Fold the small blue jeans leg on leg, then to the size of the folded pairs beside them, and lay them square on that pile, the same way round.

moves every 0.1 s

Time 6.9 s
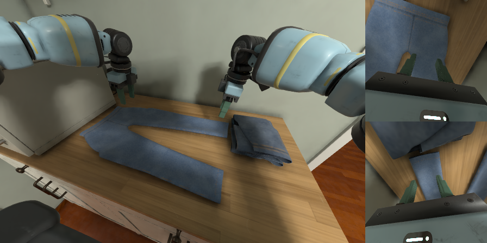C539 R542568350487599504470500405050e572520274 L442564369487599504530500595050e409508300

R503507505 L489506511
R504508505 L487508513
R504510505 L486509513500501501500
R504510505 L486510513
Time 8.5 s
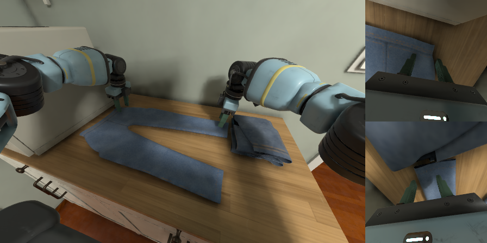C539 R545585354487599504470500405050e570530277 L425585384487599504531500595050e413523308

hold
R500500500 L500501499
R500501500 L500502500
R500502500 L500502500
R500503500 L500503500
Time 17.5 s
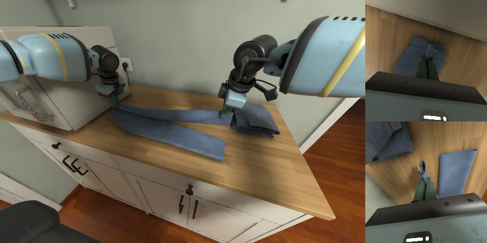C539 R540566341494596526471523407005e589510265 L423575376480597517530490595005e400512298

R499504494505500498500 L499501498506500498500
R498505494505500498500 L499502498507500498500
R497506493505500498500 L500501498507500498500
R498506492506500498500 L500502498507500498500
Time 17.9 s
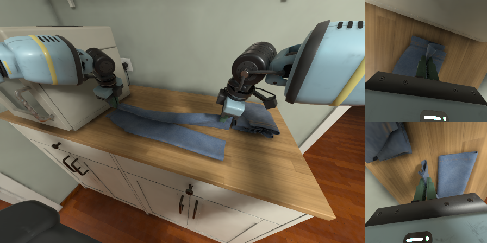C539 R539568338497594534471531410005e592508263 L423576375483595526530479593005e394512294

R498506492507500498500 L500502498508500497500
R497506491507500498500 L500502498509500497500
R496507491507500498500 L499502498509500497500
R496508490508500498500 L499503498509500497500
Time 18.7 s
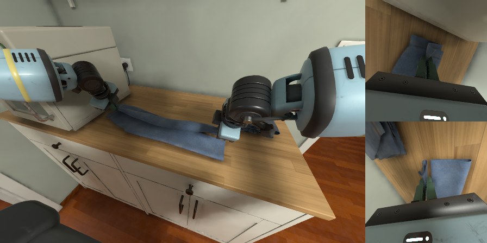C539 R536575330503584554474553419005e595504260 L422578373491585551527453584005e381515285

R497509490507500498500e502506502 L499504498508501496500
R497509491506500498500 L500505498507501496500
R497509491506500498500 L499505498507501496500
R496509490506500498500 L499505499507501496500
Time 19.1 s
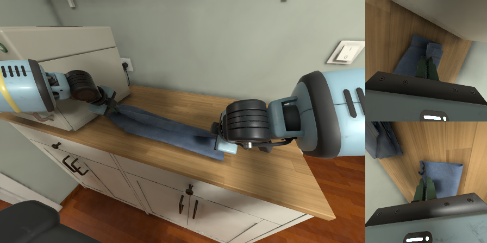C539 R535579326505579562476561424005e595506260 L422580372497580560525442578005e376519281

R497509491505500498500 L500505499507501496500
R497509492505500498500 L500505499506501497500
R497509492505500499500 L499504498506501497500
R497507493504500499500 L499504498506501497500
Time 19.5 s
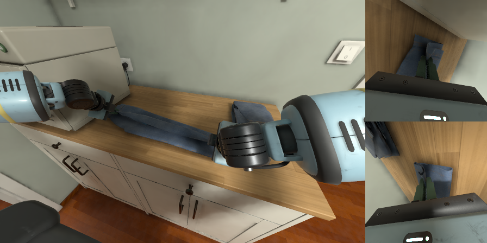C539 R533582322506574567477567429004e594507261 L422582371502574567523434572005e372524278

R498506493504500499500 L499504499505501497500
R498506494503500499500 L500504500504501498500
R499506495503500499500 L500503500503500498500
L500502499502500499500
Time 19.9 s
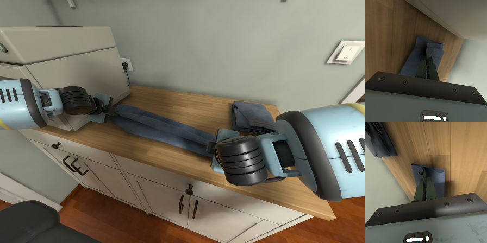C539 R533585320508570571478570432004e593509263 L422583371505570571521430568005e369528276

L500501499
hold
hold
R499500500500500500534 L500500500500500500534
hold
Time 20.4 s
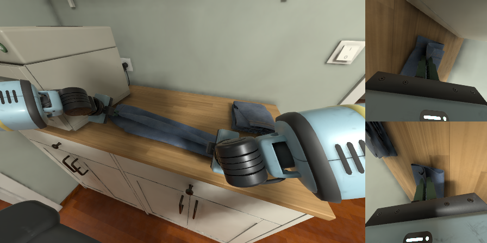C539 R533585320508570571478570432007e593509263 L422584371505570572522429567011e369528275

R500500500
hold
hold
R500504499
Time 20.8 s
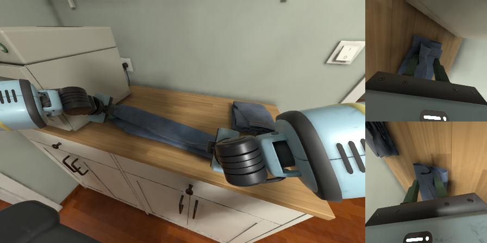C539 R533584321508570571478571433037e593509263 L422583371505569572522429567038e369528276

L499503500
R500503499 L499502499
R500502499
R500501499 L499501499
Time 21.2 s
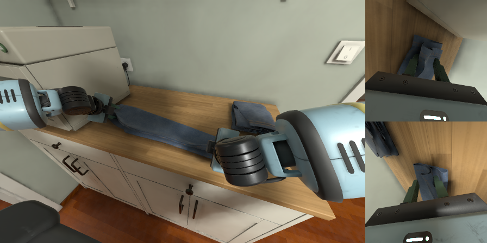C539 R533584320508570571478571433038e593508263 L422583371505569572522429567038e369528275

R500500498 L499499500
R500499498 L499498500
R500497498 L499496498
R499495496 L499495496
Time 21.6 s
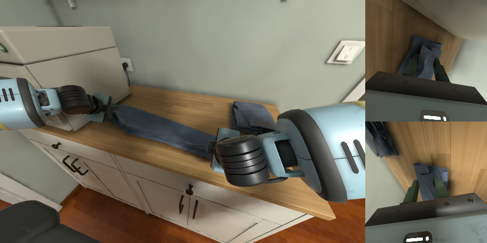C539 R532583320508570571478570432038e593508262 L422582371505570572522429567039e368528275

R498493493e496492497 L499493493
R498490491e500493496 L498491490
R497489489e505501498 L498488488
R497488488e507504498 L498488488
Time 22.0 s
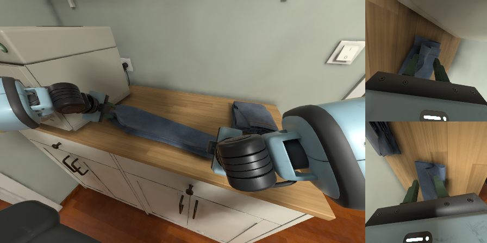C539 R532579316508570571478571433038e594506261 L421578367505570572522429567039e366530271

R498489489 L499488490
R499489492 L500489492
R499490495498498498500 L501490495498502501500
R501491498494494496500 L503491497495507505500
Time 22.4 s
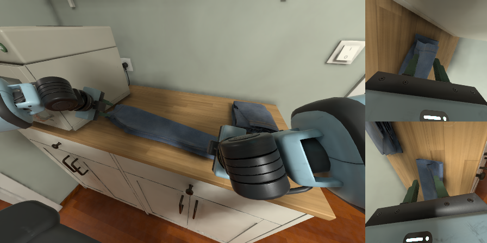C539 R531574312508571570480570431038e595504259 L421573363505570571523430568039e364531268

R502491500491491495500e511503495 L506492499492511508500
R503492501490489494500e513506496 L507492499491513509500
R504493502491489494500 L508493499492512509500
R504492502491489494500 L509493500492512509500
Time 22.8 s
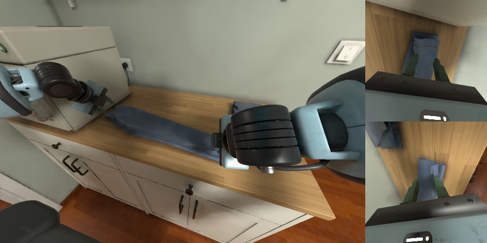C539 R532571313504579561496561421038e599505257 L423570362507579561543442569039e367525271

R504493502490490494500 L509493500492512509500
R505493503490490493500 L509493501492512509500
R505493504491489493500 L510494501492512509500
R505494503491489494500 L509495501491512509500
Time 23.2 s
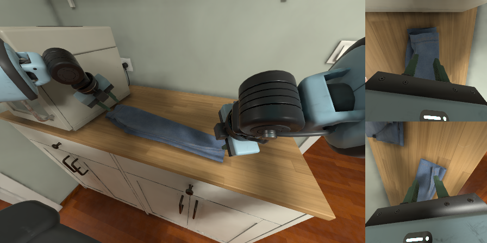C539 R534568314504587550515549414038e600504256 L427567363506586550563458566039e374516277

R505496503491490494500 L509495501491512509500
R505497503490490494500 L508495501492512509500
R504497502491488494500 L507497501493513508500
R503497502493486496500 L506497502493515506500
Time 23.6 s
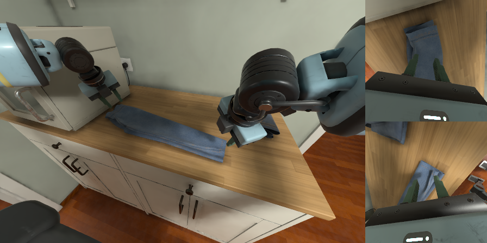C539 R536566315504592538533534412038e600504257 L431565363502592539578474556039e381510282

R502498502494485497500 L506497502494516504500
R503499502494485498500 L506497502494516503500
R502499502493484498500 L506498502494516503500
R503498502493484498500e500503502 L506498502494516504500
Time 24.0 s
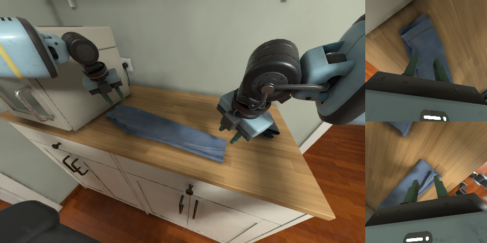C539 R537565316500596529553525419038e601507257 L434564364505596529591483538039e385509286

R502498501494484498500 L506498502494516504500
R502499501494485497500 L506498502494516503500
R503499501494485497500 L505498502494516503500
R502498502494485498500 L505498503494516504500
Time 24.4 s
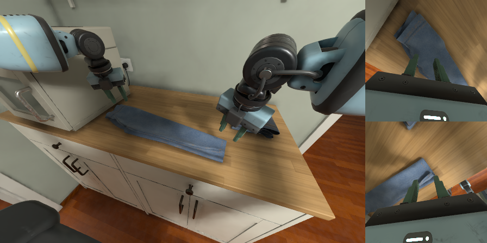C539 R538565316498598520572515432038e600509259 L436563365506598519598491516039e390508290

R502499501493485498500 L505498503494516504500
R503500501493484498500 L505498503494516503500
R503499501494484498500 L504499503494516503500
R502499501494485497500 L504499503494516504500
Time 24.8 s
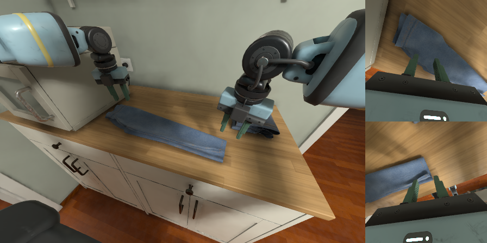C539 R540564317497599510586507449038e599511261 L438562366504600509600496492039e397508294

R502500501494485497500 L503499503494516504500
R502500501494484498500 L503500504494516503500
R502500500495488498500 L502500503496512503500
R501500500498494499500 L501500501498506502500
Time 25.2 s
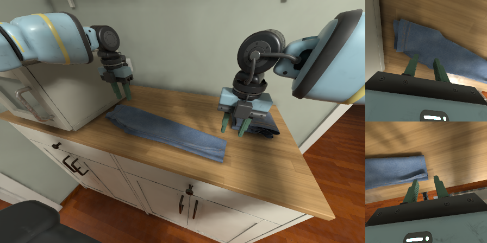C539 R540564317500600501595500468038e596513264 L440562368500600500596500471039e404509299

L500500500
hold
hold
R499504502500501501512
